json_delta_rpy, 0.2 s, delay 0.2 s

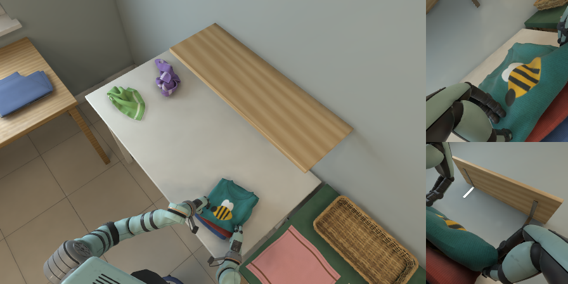R 504 -57 65, 68 31 -67, 68 10 73, 0, tips 13 29 105, 19 40 105, 6 38 106. L 486 99 65, 10 -10 -99, -99 4 -10, 17, tips 11 -23 104, 18 -52 106, 3 -53 105. Base. Camera 187 -161 1276, 41 30 -86, 59 -80 0

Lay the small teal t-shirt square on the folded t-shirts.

{"right": {"position": {"x": -2.6, "y": 1.9, "z": 0.3}, "rotation": {"roll": 0.0, "pitch": 0.0, "yaw": -0.4}}, "left": {"position": {"x": -1.1, "y": 1.9, "z": -0.1}, "rotation": {"roll": 0.0, "pitch": 0.0, "yaw": -0.4}, "grip": 0.05, "thumb": {"thumb_x": 1.6, "thumb_y": -8.3, "thumb_z": -2.1}, "index": {"index_x": -1.0, "index_y": 6.4, "index_z": -1.2}, "middle": {"middle_x": 0.0, "middle_y": 3.0, "middle_z": -1.0}}}
